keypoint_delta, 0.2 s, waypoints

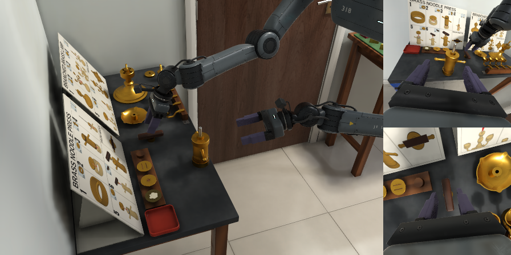R -171 880 1060, -39 91 -12, -26 1 97, 46. L 148 796 924, -96 25 -7, -7 0 100, 80. Base. Camera 1750, -1 64 76, 100 2 0

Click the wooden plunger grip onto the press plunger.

R501519498499501503501499504 L500500500
